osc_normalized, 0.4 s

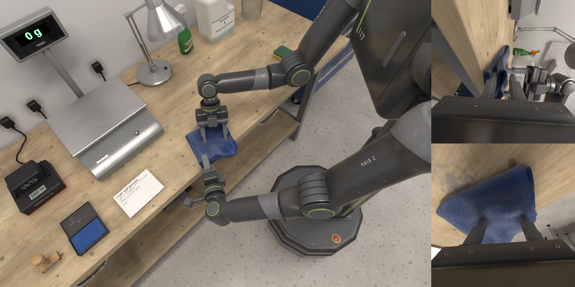R 521 -40 929, -5 37 -93, -99 -13 0, 66. L 552 59 935, 27 -94 -20, 5 -20 98, 24. Camera 444 473 1743, 8 -51 -85, -100 -2 -8

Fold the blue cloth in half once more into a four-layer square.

[0.000, 0.000, 0.000, 0.000, 0.000, 0.000, -0.21, -0.045, 0.095, 0.041, 0.255, 0.069, -0.002, 0.56]
